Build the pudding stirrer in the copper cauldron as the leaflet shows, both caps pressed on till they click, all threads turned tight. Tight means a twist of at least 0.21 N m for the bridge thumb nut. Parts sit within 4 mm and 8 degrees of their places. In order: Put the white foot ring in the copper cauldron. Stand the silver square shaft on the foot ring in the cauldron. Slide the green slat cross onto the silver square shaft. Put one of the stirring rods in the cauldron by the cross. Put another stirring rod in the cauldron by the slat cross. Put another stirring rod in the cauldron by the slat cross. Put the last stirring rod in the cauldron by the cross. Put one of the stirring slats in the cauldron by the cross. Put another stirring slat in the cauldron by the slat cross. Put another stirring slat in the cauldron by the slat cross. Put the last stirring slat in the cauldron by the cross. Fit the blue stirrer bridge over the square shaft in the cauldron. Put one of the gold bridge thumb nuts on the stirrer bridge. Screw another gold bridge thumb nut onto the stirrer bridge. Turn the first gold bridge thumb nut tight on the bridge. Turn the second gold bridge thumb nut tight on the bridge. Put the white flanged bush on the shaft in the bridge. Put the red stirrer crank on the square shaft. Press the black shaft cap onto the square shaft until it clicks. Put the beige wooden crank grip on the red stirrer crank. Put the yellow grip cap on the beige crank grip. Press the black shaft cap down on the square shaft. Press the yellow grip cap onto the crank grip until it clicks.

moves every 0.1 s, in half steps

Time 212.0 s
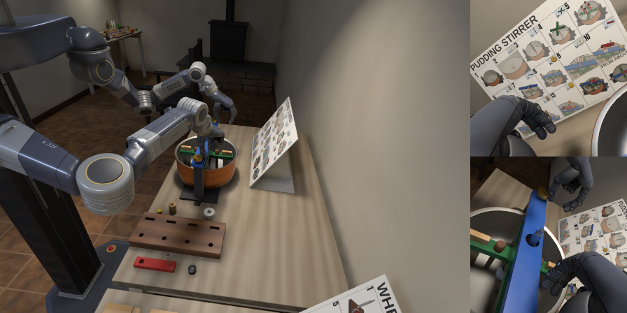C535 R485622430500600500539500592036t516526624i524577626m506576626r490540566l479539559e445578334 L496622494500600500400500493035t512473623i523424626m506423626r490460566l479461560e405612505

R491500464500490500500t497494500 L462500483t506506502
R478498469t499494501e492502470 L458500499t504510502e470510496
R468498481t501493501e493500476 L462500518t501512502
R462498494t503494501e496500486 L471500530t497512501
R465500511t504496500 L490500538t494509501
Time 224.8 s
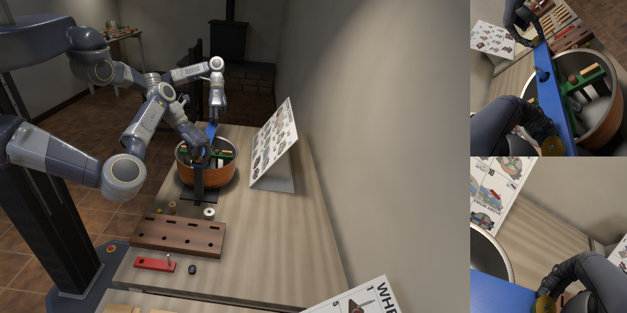C535 R477622422500600500594500465022t510527624i525562625m507565626r490543556l478541551e441593356 L485623497500600499491501600021t518471624i524433625m504435625r490457556l478459551e414594515

L493498495501548502500e531442514
R497498495 L494498497500572500500e549414513
L495496499500550500500
Lt495473489i498515495m502513494
Rt514530488i496487495m498483492
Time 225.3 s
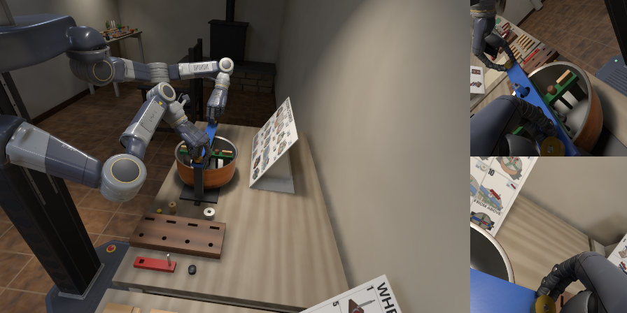C535 R477622422500600500594500465022t513527624i525562625m507565626r490543556l478541551e441593356 L485623497500600500527501596021t520471624i523435625m505436625r490457556l478459551e421582517

hold
Rt510522493i497490497m499488495 Lt495481493i499511497m500509496
Rt502506499i499497499m501497499 Lt498494499i500503499m499503499e504488502
Rt498499500i500501500m501502501 Lt500501500i500499500m499500500
Rt498498500i500502500m501503500 Lt500502500i500497500m500498500
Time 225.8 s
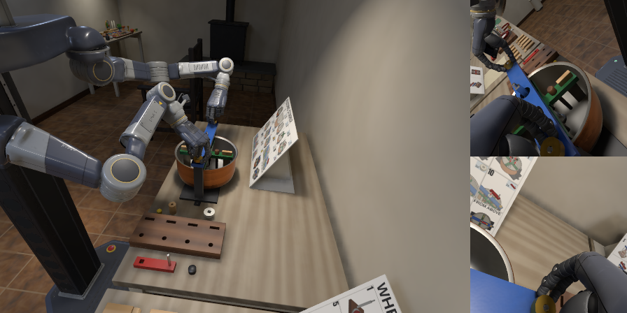C535 R477622422501600500594500465024t513525624i525564626m506566626r490543556l478541551e441593356 L485623497500600499528501596023t520473624i524434625m505434625r490457556l478459551e421580518

Rt499497500i500503500m501504500 Lt500503500i500497500m500497500
Rt500497500i500504500m501504500 Lt500504500i500496500m500496500
Rt501491500i500512500m500509500r500499502l501498503 Lt498509500i500492500m501490500r500501502l501502503
Rt502494500i499509500r500498506l500498505 Lt497507500i500494500m501492500r500502506l500502505
Rr500498504l500499504 Lt496505500i500496500m501495500r500502504l500501504
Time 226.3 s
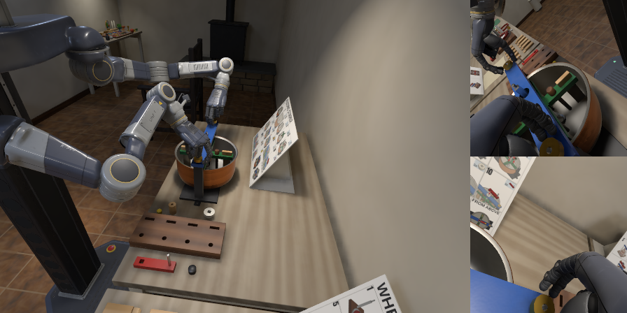C535 R477622421500600500594500465042t514518624i525575626m507575626r490542558l479540554e441593356 L484623497499600500528501596040t518481624i524426625m506425625r490458558l479460553e421580518

Rt501500500m500501500r500498506l500500502 Lr500501506l500500502
Ri499500500r500499505l501500502 Lr500501505l500500502
Lt499500500e504488502
Rl500500502
Rr500500501l500500502 Lr500500501l501500502
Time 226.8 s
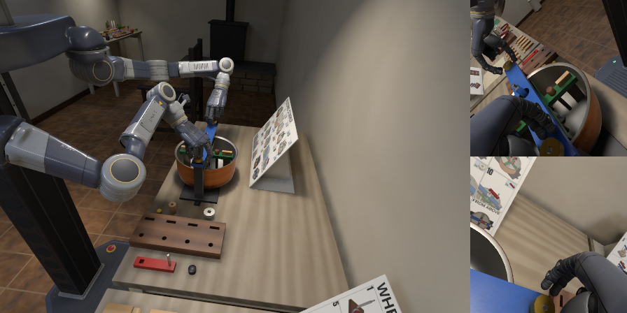C535 R477622422500600500594500465044t515517624i524576626m507576626r490540565l479539557e441593356 L484623497499600500528500596043t515482624i524425625m506424625r490460565l478461557e421579518

R497498499500496500500r500500501 L499498498500496500500
R497498499500484500500 L499498498500484500500
R498498497500470500500l500500501 L496498498502472499500l500500501
R496500498500464500500 L496498498502466499500e468508512
R496500498500462500500 L496498498499460498500
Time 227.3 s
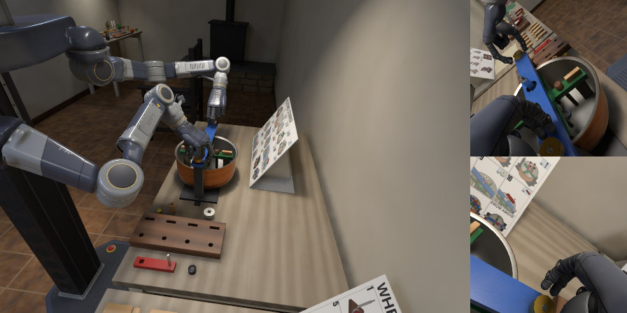C535 R477622422500600500599500483044t515517624i524576626m507576626r490540566l478539559e441594351 L485623497500600500510500599043t515482624i524425625m506424625r490460566l479461559e416581520

R499498498500448500500e501500449 L497498499499448498500
R499498498502434499500 L497498499500434500500
R498498497502430499500 L496498498500430500500
R496498498500436500500e492500447 L498498497500436500500
R499498498500462500500 L499498498499462498500
